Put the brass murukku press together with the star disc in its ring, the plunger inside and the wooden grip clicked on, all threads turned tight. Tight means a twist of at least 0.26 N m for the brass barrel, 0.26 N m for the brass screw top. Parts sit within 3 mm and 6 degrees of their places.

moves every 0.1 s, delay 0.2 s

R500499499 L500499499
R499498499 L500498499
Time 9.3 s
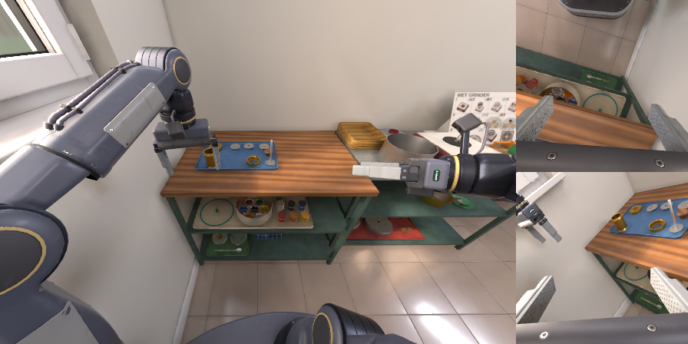C539 R553562327421532552561543567110e559544229 L454574340500600500402500479110e431541270

R499494499e500495500 L499494499e500495500
R499488499e500489500 L499489499e499488499
R500483499e500482500 L500483499e499482499
R500479499e500479500 L500479499e500479500
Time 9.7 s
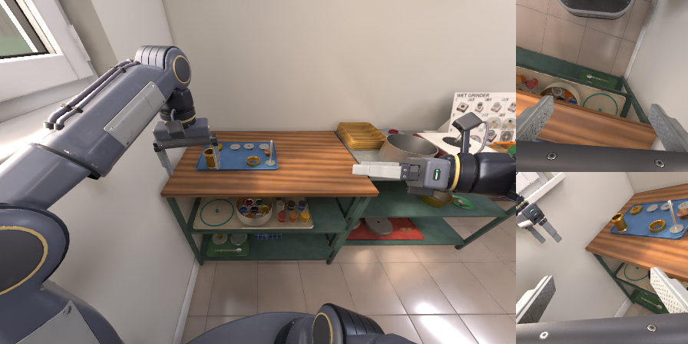C540 R553561327421532552561543567110e559544229 L454574340500600500402500479110e431542270

R500475499e500478500 L499475499e501478501
R499473498e500479500 L499473499e502479502
R499475498e500479500 L500475499e501480501
R500478499e500479500 L500478499e500479500
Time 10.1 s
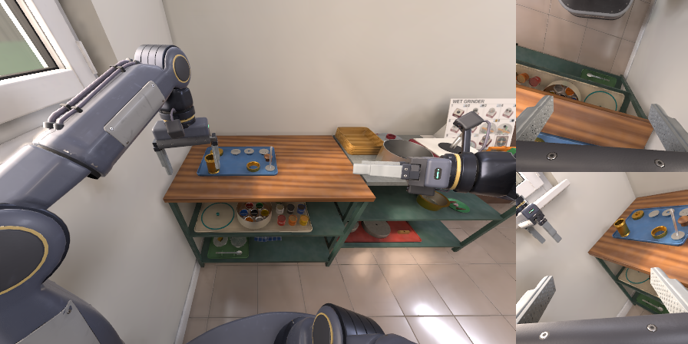C539 R553560327421532552561543567110e559544229 L454572340500600500402500479110e431542270

R500479499e500479500 L500480499e500479500
R499478499e500479500 L499478499e500479500
R499479499e500479500 L499479499e500479500
R500479499e500479500 L499479499e500479499
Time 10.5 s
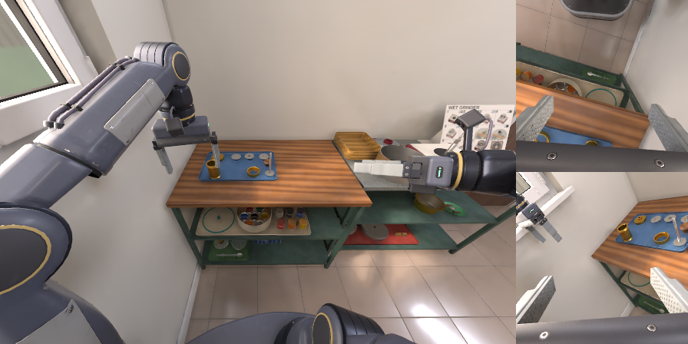C539 R553560327421532552561543567110e559544229 L454572340500600500402500479110e432542270

R500478499e500479500 L500478499e500479500
R500479499e500479500 L500479499e499479500
R499478499e500479500 L500478499e500479500
R499478499e500479500 L499478499e500479500
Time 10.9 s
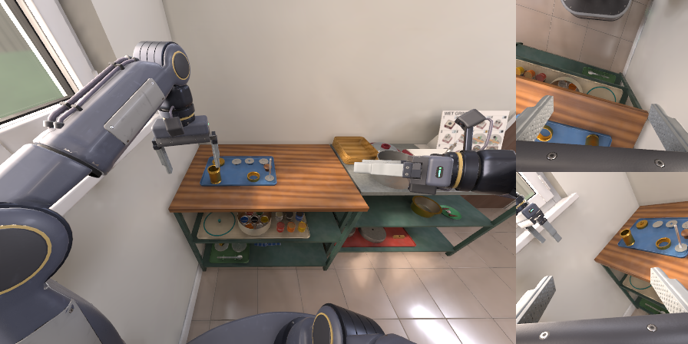C539 R553560327421532552561543567110e559544229 L454572340500600500402500479110e431542270

R499478499e500479500 L500478499e500478499
R500479499e500479500 L500479499e500479499
R500478498e500479500 L500479498e500479499
R500479498e500479500 L499480498e499479499
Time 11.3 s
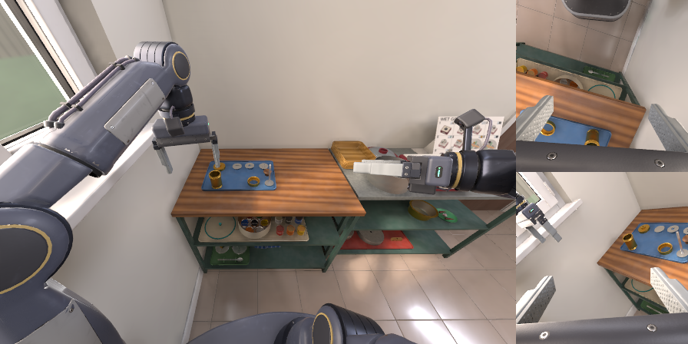C539 R553560327421532552561543567110e559545229 L454572340500600500402500479110e432543270

R499479499e500479500 L499479499e499479500
R499479499e500478500 L499479499e500479500
R499483499e500480500 L500483499e499479499
R500488499e500482500 L500487499e498482498
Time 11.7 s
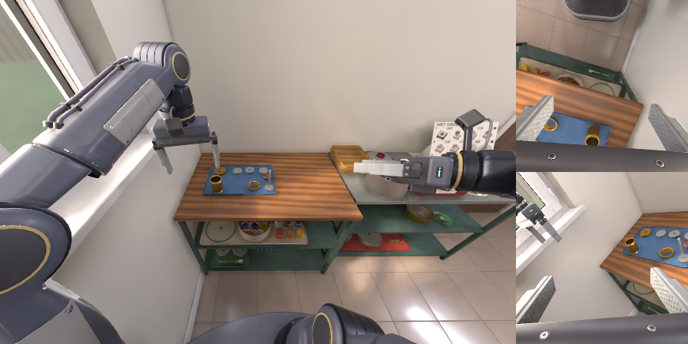C539 R553560327421532552561543567110e559545229 L454573340500600500402500479110e431543270

R500493499e500490500 L499493499e499489498
hold
hold
hold
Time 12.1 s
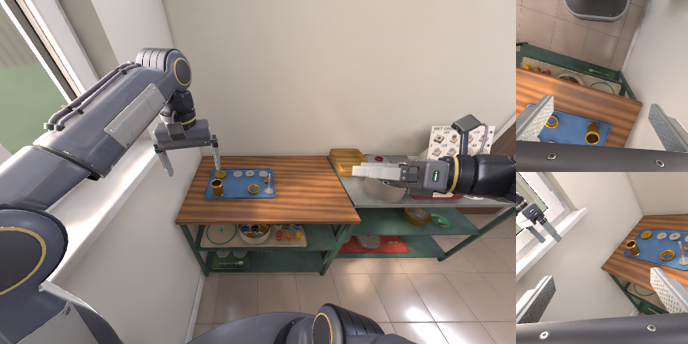C539 R553562327421532552561543567110e559544229 L454574340500600500402500479110e431541270

R499499498
hold
B503499499
B511495495
B521489491
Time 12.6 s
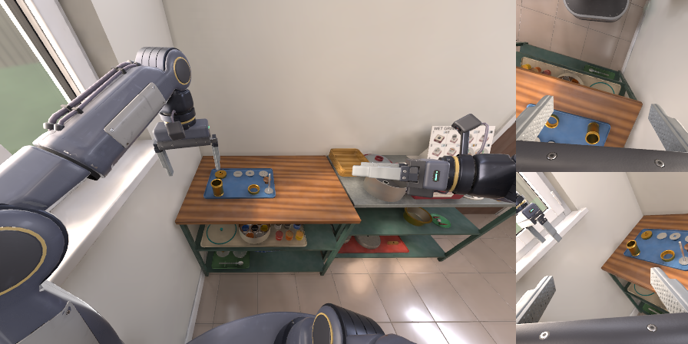C539 R553562327421532552561543567110e559544229 L454574340500600500402500479110e431541270

B532484486
B541479482
B548476479
B553473478
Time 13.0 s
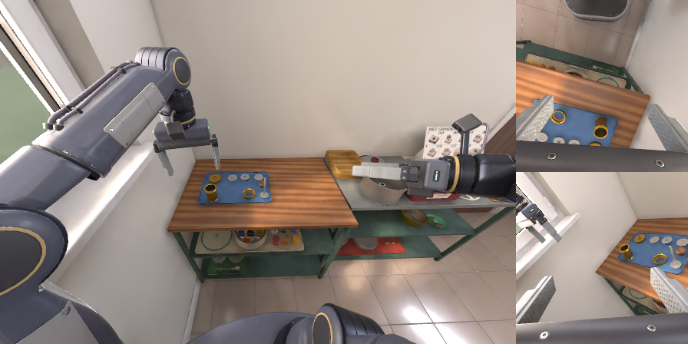C539 R553562327421532552561542567110e559544230 L454574340500600500402500479110e431541270

B557471475
B558470474
B558470474
R500499499 B555472476
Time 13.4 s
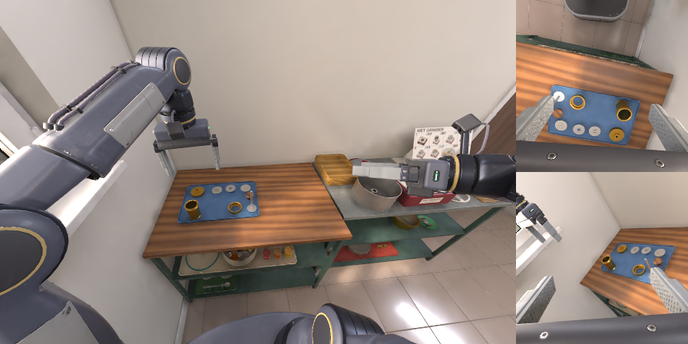C539 R553562327421532552561543567110e559544229 L454574340500600500402500479110e431541270

B552474477
B545477480
B537482484
B529486488
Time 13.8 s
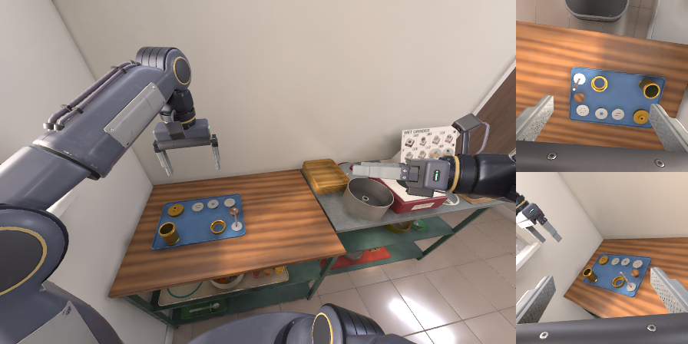C540 R553562327421532552561543567110e559544228 L454574339500600499402500479110e431541268

B518491492
B507496497
hold
hold
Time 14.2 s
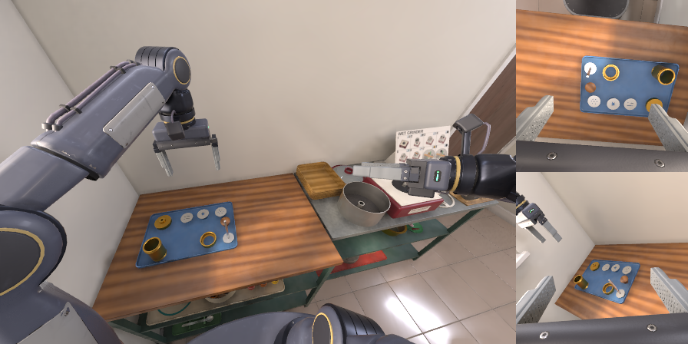C540 R553562326421532552561543567110e559544228 L454574339500600500402500479110e431541268

hold
hold
hold
hold
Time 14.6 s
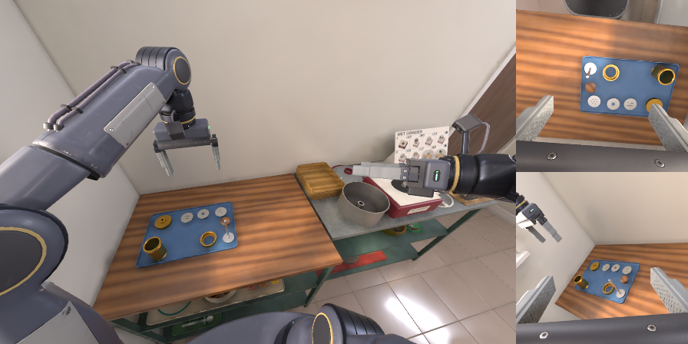C540 R553562327421532552561543567110e559544229 L454574340500600500402500479110e431541270

hold
R492506502500499499461 L494507498500493500468
R484515506500498497500 L487516498500486500500
R474523511501497496500 L478526498500478500500
R467529514501496495500 L473534498501471500500
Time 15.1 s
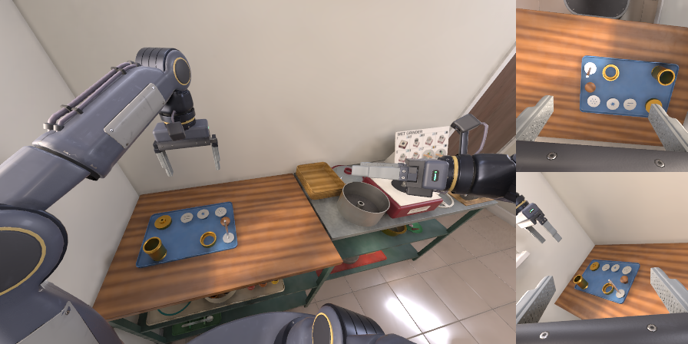C539 R551564328421533551561542567110e559544229 L453576339500600500404500472110e429541268

R463534517501496494500 L470539498501467500500
R462536517501496494500 L469540497500465500500
R461536517501496494500 L467541497500464500500
R461536518501495493500 L467541498500464500500
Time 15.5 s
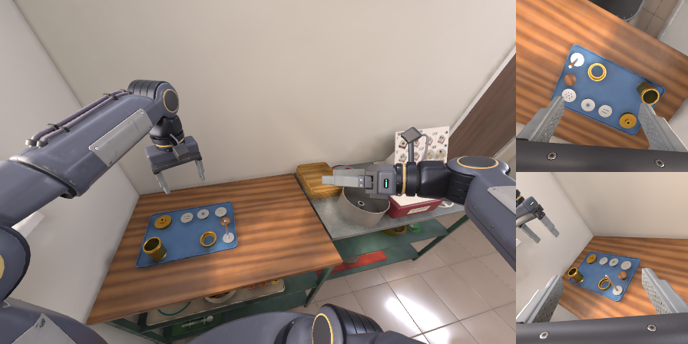C539 R537577335420538547560537571076e562543234 L442591339500600500424500435078e425540262

R461536518502495493500 L467542498500464500500
R462535517502495494500 L469541498501465500500
R462535517501496495500 L469540497501465500500
R462536517501496494500 L468540497500465500500
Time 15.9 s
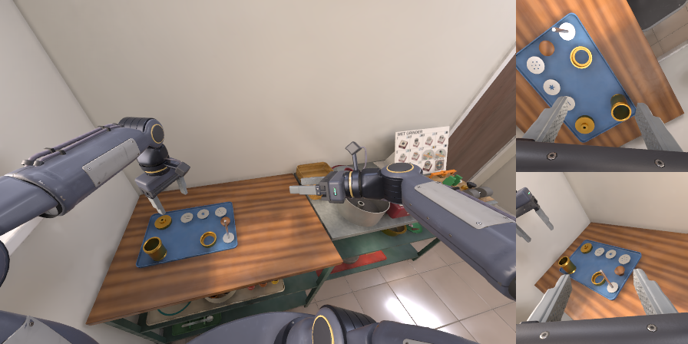C540 R520592343421545542557530576071e567541246 L428609338500600499468499405078e422540261

R461536518502495494500 L468541497500465500500
R462535518502495494500 L469541497500465500500
R463535518501495494500 L469540497500465500500
R463535517502495494500 L469540498501465501500
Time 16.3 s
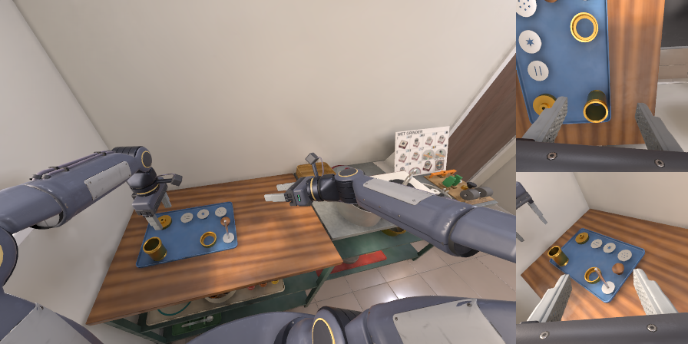C540 R504608350422551537554524581071e569540266 L414627338500600500520500402078e421542265

R462534517502495495500 L469540498501465501500
R463534518502495495500 L470539497500466500500
R463535518502495494500 L472537497500469500500
R462535518501495494500 L475533498500472500500
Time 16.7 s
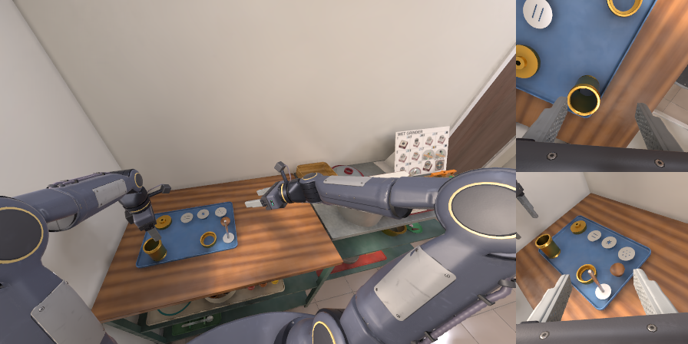C540 R487624358424557532549517586071e566544290 L400645337500600500568500426078e420546275

R462534518501495495500 L481524498501479500500
R462535518502494495500 L487516498501485501500
R463535518502494495500 L495507498500493501500
R463536518502495495500 L499501499500498500500
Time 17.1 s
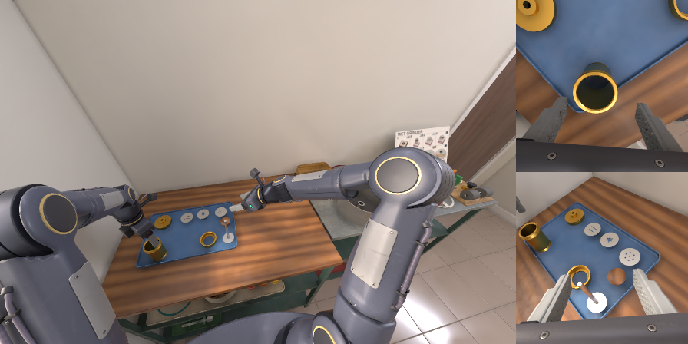C540 R471639366427563526543512590071e555553310 L391658336500600500590500456078e419551282

R463535518502495494500
R464534518502494494500 L500499499
R463534518502494495500
R463536518502495495500
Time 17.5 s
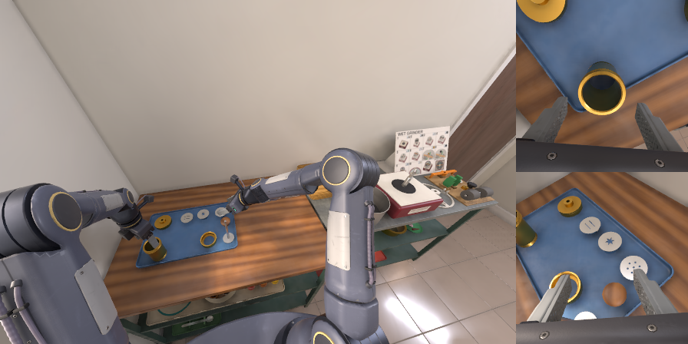C540 R455655374430568522535506593071e537563323 L390660336500600500592500460078e419551282

R466532517502495495500
R469529515502495496500
R476522512501496497500
R485514508501498498500
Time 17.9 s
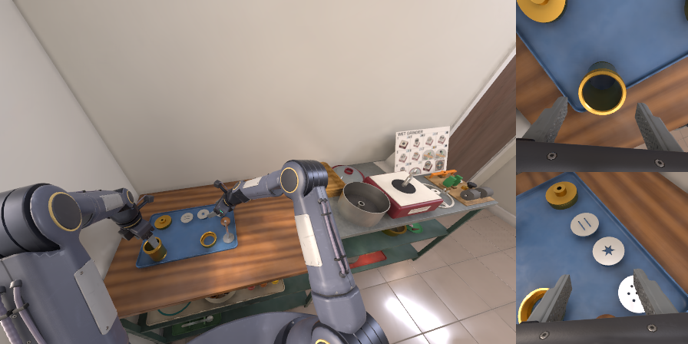C540 R438671382434573517526501596071e518577329 L390660336500600500592500460078e419551282

R493506504501499499500
hold
hold
hold
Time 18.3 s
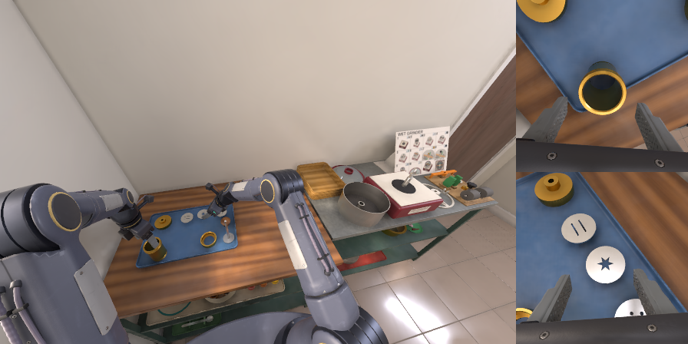C540 R433675384435575516524500597071e512581330 L390660336500600500592500460078e419551282

hold
hold
R502498499 L502498499
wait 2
R501499499
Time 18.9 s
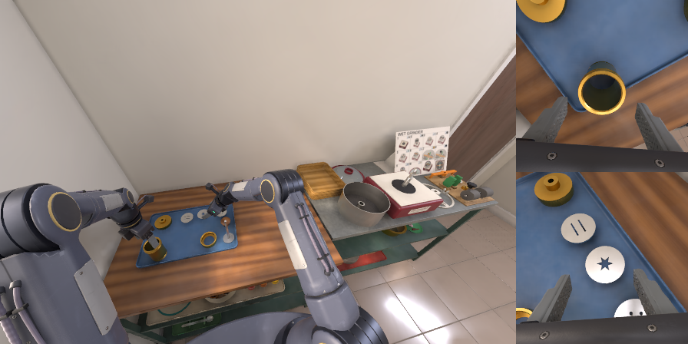C540 R434675384435575516524500597071e512581330 L390659336500600500592500460078e419551282

hold
R500500500
R496504502
R491510504
R487513504
R486514504
R488513503
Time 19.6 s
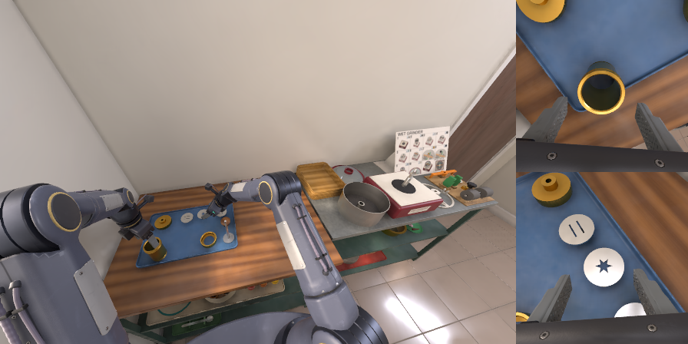C540 R431678386435575516524500597071e509586331 L390659336500600500592500460078e419551282

R491511502
R493508501
R495506500
R497503500
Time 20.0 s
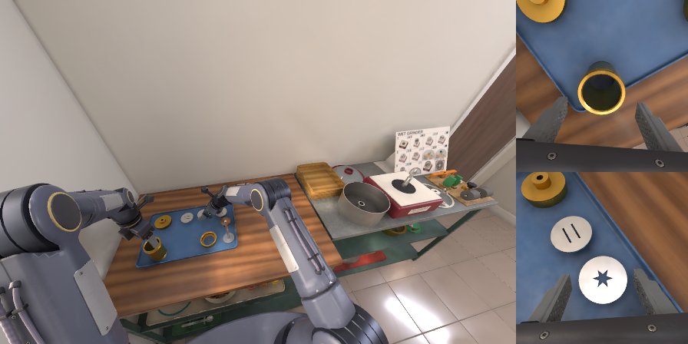C540 R426684387435575516524500597071e504592331 L390659336500600500592500460078e419551282

hold
hold
R501499499500500500482
hold
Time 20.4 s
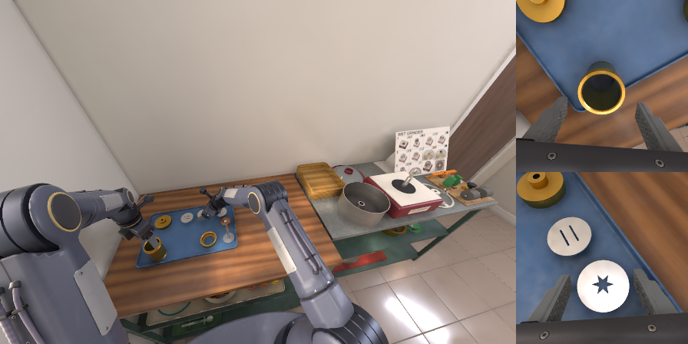C540 R424685388435575516524500597071e504593331 L390659336500600500592500460078e419551282

hold
hold
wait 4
R501490499
R501479499
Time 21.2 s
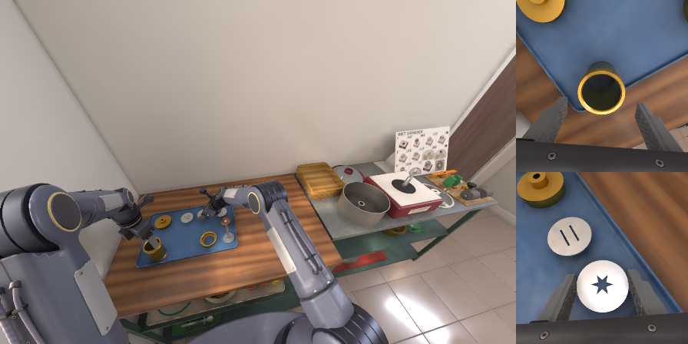C540 R424685388435575516524500597058e503593331 L390659336500600500592500460078e419551282

R502471497500501500500
R503470492500502500500
R506470482500504500500
R509472470500505500500
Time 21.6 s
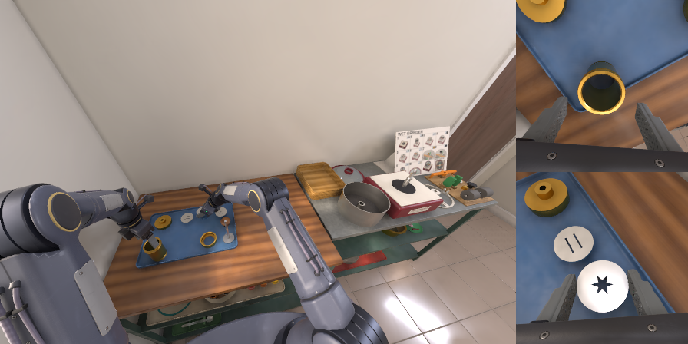C540 R425677387436575517525500597058e504585328 L390659336500600500592500460078e419551282

R511473461500507500500
R513474456500508500500
R513475454500508500500
R514476454500509500500
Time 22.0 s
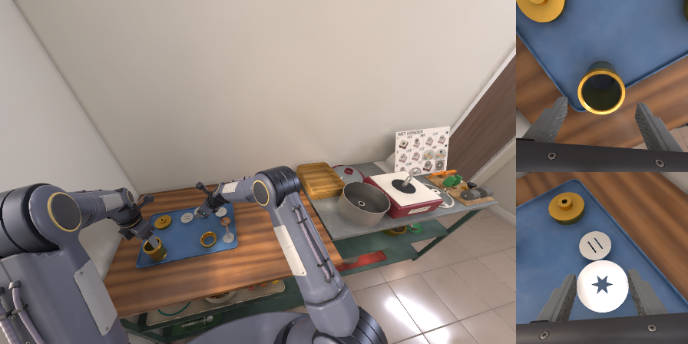C540 R428665374437575522534500594058e510567319 L390659336500600500592500460078e419551282

R514479452500509500500
R515484451500509500500
R516493452500509500500
R517504457500509500500
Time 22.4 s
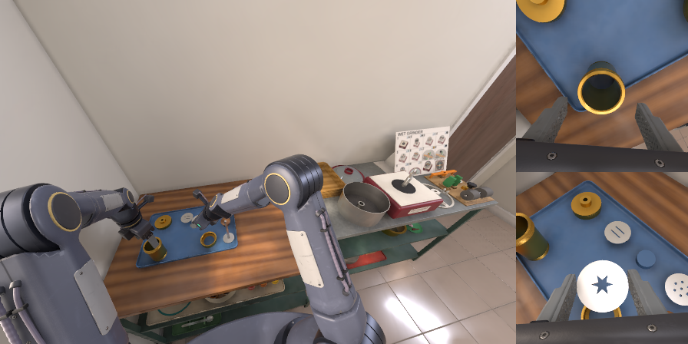C540 R434655354441574531546500589058e515553306 L390659336500600500592500460078e419551282

R512521474499510500500e501507511
R507535493499510500500e490522526
R503542507500508500500e486532534
R502541512500507500500
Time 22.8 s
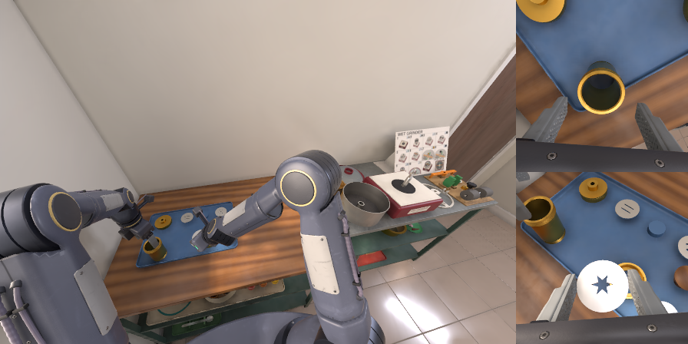C540 R439660340446575539558500581058e516555309 L390659336500600500592500460078e419551283

R501530511500506500500
R501520507
R501510503500502500500
hold
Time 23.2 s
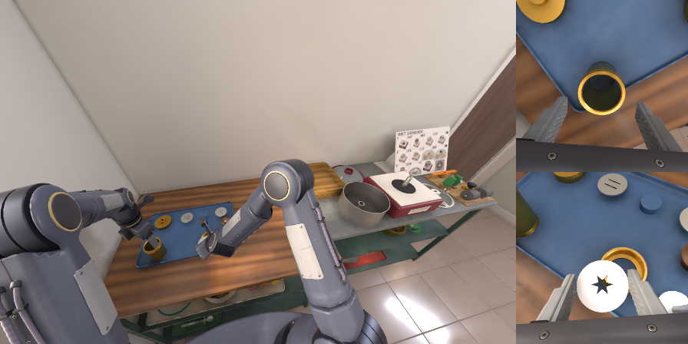C540 R440676344450575544566500575058e512567319 L390659336500600500592500460078e419551282

hold
hold
R501500506
R500501514501499501500
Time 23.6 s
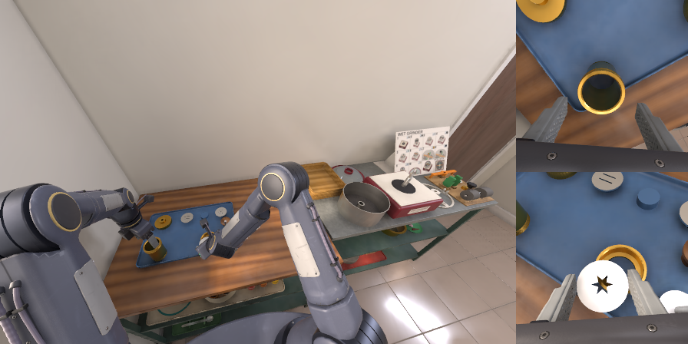C540 R440678345451575544567500574058e511568320 L390659336500600500592500460078e419551282

R500501518
R499501518
R500503512
R500505506
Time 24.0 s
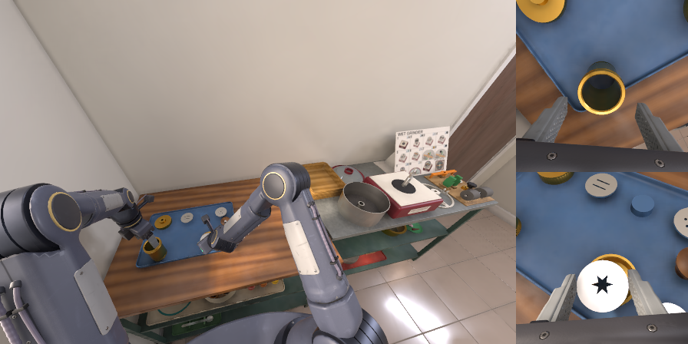C540 R439678352450574544566500575058e513570322 L390659336500600500592500460078e419551282

R500506502
R501506500
hold
hold
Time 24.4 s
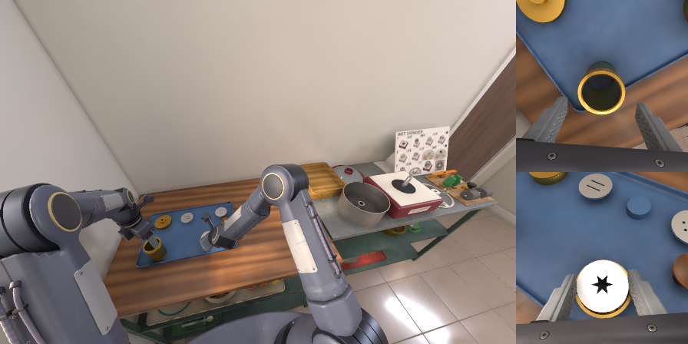C540 R439681354450574544566500575058e512573325 L390659336500600500592500460078e419551282

hold
R501499499500500500510 L498498500501513501500
L495497500503528503500
L491496501504541504500
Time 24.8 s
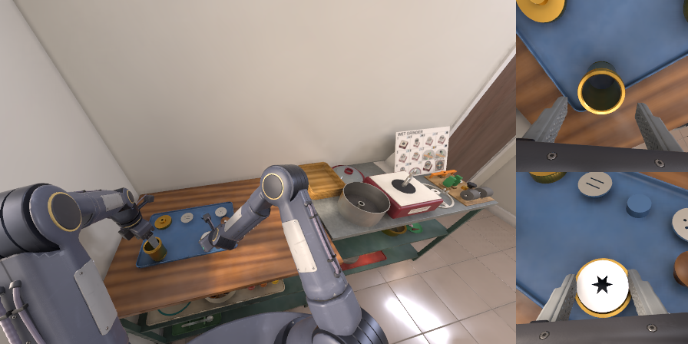C540 R439682353450574544566500575058e512573325 L390659336500600501588501453078e418551282

L489495501504550506500
L487494502503555507500
R501499499 L488494502503556509500
R505493495 L488494502502556510500
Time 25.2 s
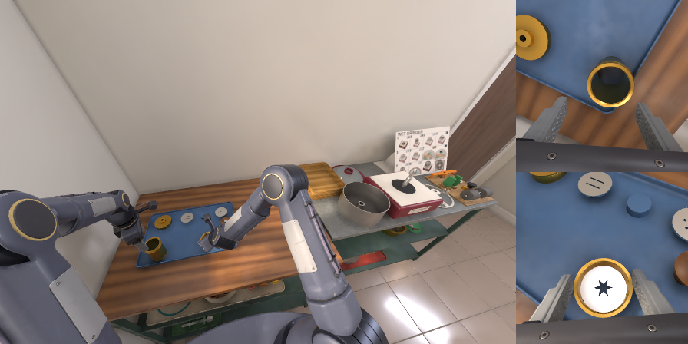C540 R439681353450574544566500575068e512573325 L385658337495600508536509407078e413550276

R509485491500500500510 L488493501501556512500
R502480488500496500500 L487493502500556514500
R492480487500491500500 L488493502499556515500
R479484488500486500500 L488494502497555515500
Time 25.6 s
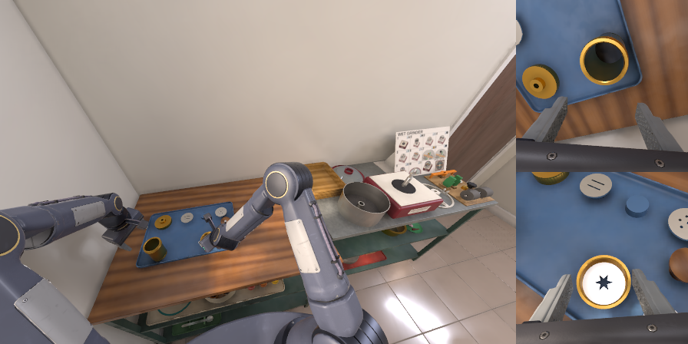C540 R441676350449574543564500576075e515568322 L379655338488598517454510412078e407549270

R470487490500483500500 L487494502496554517500
R465488491500482500500 L487494502495554518500
R465488490500481500500 L488494501494554519500
R465488490500481500500 L488494501493554521500
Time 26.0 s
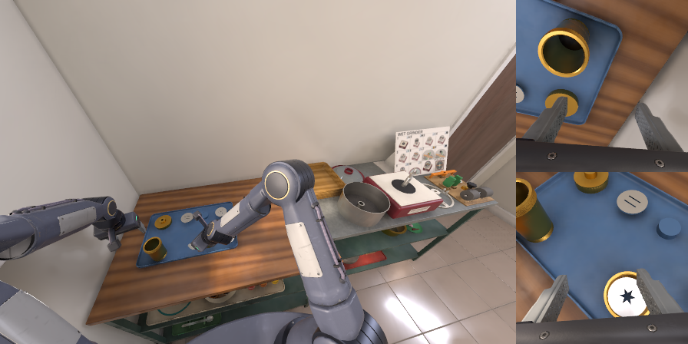C540 R429671346441574530545500589078e512565318 L373653339481595525405489472078e404549265

R467488490500482500500 L488493501492552522500
R466488490500482500500 L487493501491553523500
R467488491500482501500 L487493501489552524500
R468489490500482501500e486513502 L488494501488550525500
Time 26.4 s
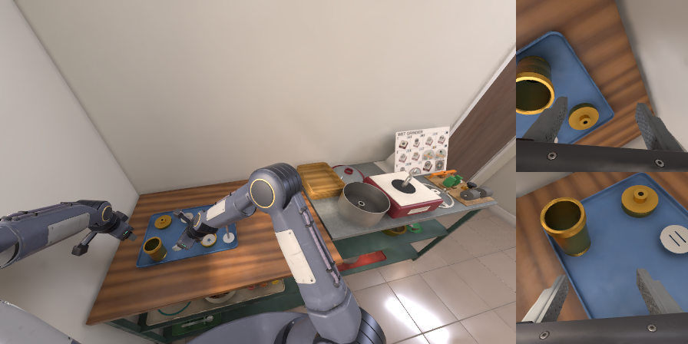C540 R414666342435575513519500598078e504566314 L367651340474591532423461550078e401550261

R470489491500482500500e485514502 L489493502487549525500
R474490492500485500500 L488493501486550526500
R481492494500490500500 L486493501485549527500
R491496496500495501500 L487493501483547528500
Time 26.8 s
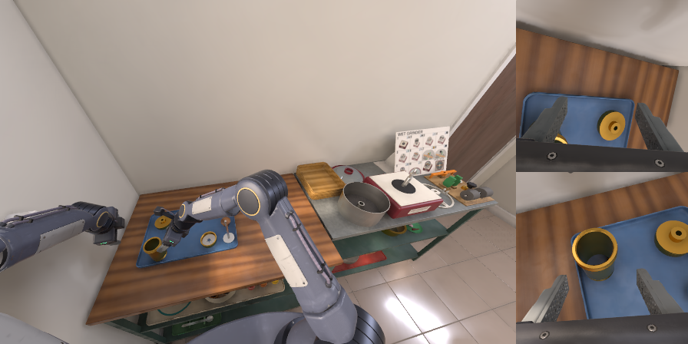C540 R401662339434575496494500600078e497572314 L362648341466586537494459591078e399550259

L488493501482547530500
L489493501482544529500
R502499499500500500500 L489493501482540527500
L491495501485532522500
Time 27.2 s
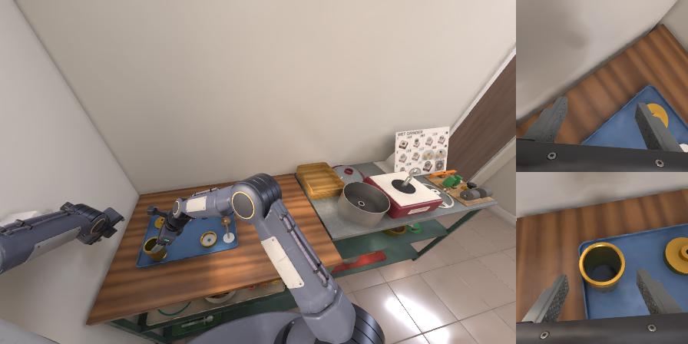C540 R398661338434574493489500599078e496573314 L356646342458580542566495575078e398550258

R501499500 L494496500489522516500
L498498499494511509500
L500498499
hold
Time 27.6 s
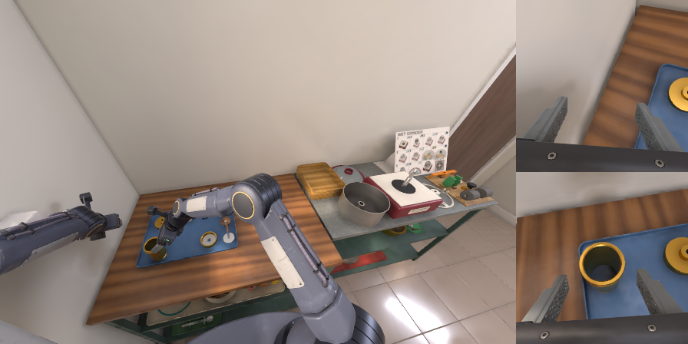C540 R398661338434575493489500599078e496573314 L353645342453577544585525547078e398550258

R501499499
R500500499
R496505498
R491511498
R487515498
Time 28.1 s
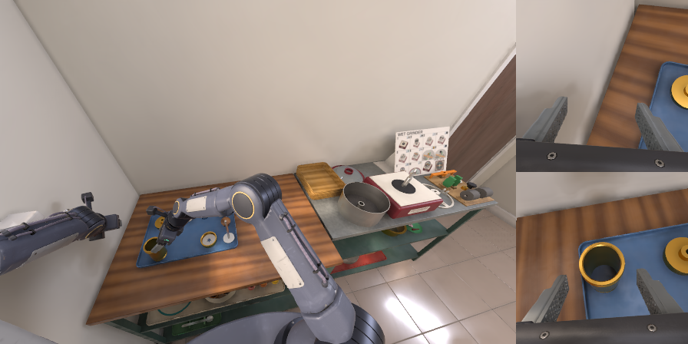C540 R398661338434575493489500599078e495574315 L353644342453577544585525547078e398550258

R486516498
R488514498
R491512498
R493509498
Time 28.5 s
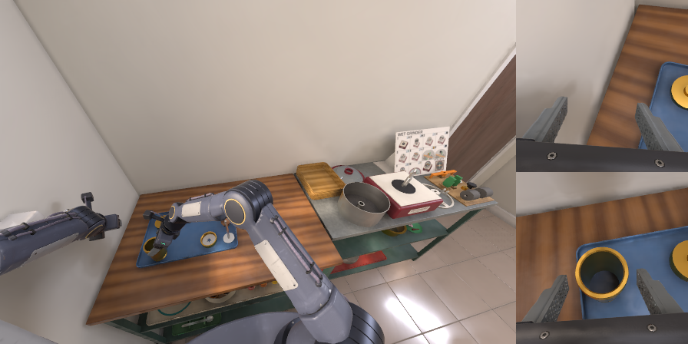C540 R392668337434575493489500599078e489581315 L353645342453577544585525547078e398550258

R494507498
R497503499
hold
hold
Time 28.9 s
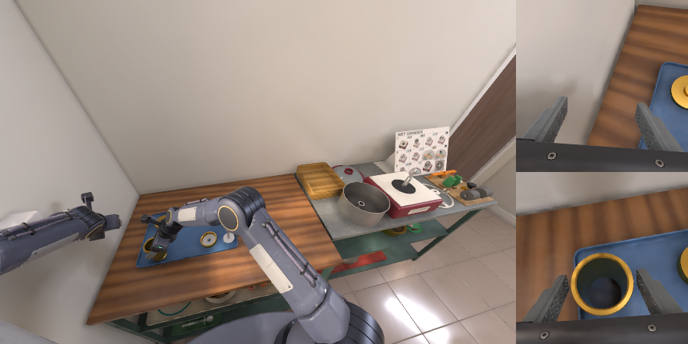C540 R388672337434575493489500599078e487584314 L353644342453577544585525547078e398550258

R501498500500500500474
R501499500
hold
hold
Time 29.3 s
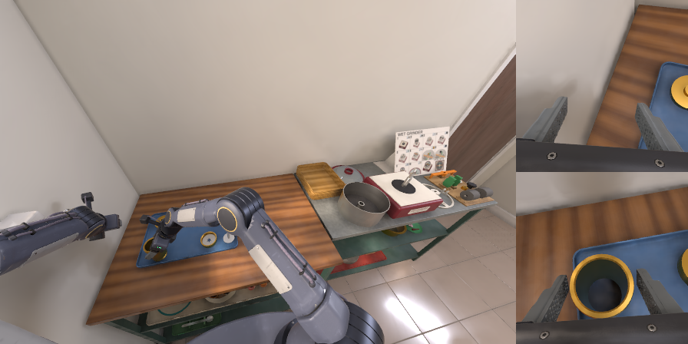C540 R388672337434575493489500599071e486584314 L353644342453577544585525547078e398550258

R501499499
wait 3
R502491499500501500500
R504483499500502500500
R515481499500507501500
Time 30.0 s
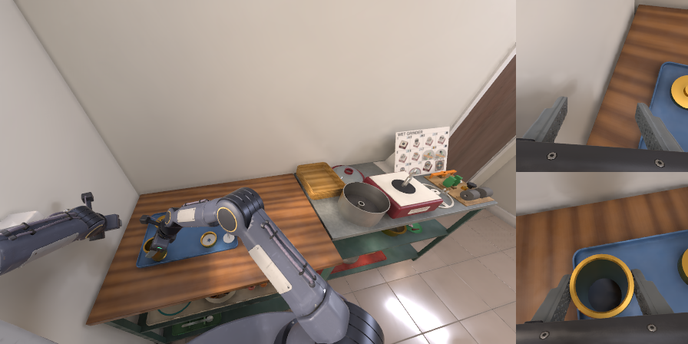C540 R388672337434575493489500599066e487583314 L353645342453577544585525547078e398550258

R528486498500513500500
R536491498500516500500
R537493497500517500500
R538495498500518500500
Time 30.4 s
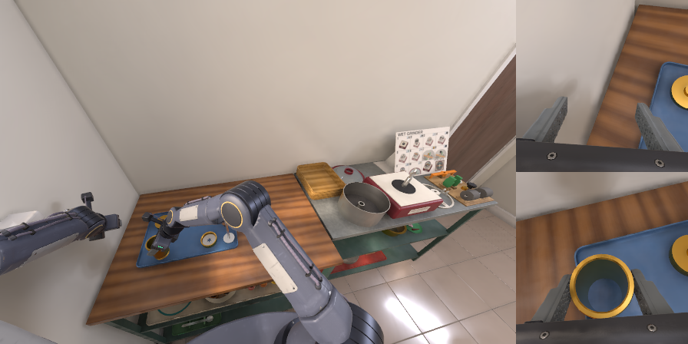C540 R396666336434575502503500600066e493572311 L353644342453577544585525547078e398550257

R538496498500518500500
R538496498500518500500
R538496497500517500500
R539496497500517500500
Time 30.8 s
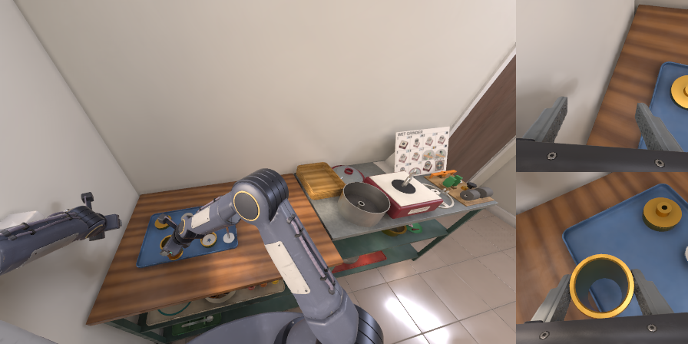C540 R412665336437575519529500596066e501562307 L353644342453577544585525547078e398550258

R539496497500518500500
R538495498500518500500e509486486
R536496498500516500500e507488486
R529497497500513500500
